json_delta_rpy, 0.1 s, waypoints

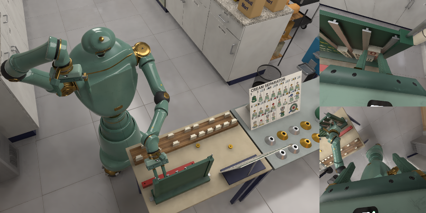R 339 -221 633, 5 -1 -100, -43 -90 -2, 110. L 698 -26 179, 71 -12 -70, -17 -99 0, 31. Base. Camera 1067 -272 1364, -51 33 -79, 54 84 0

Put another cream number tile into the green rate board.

{"right": {"position": {"x": -0.7, "y": 1.0, "z": 0.6}}, "left": {"position": {"x": -1.3, "y": -0.3, "z": -49.0}, "rotation": {"roll": -0.1, "pitch": 0.4, "yaw": 0.3}, "grip": 0.18}, "base": {"forward": -0.3, "left": 0.1, "turn_left": 0.0}}
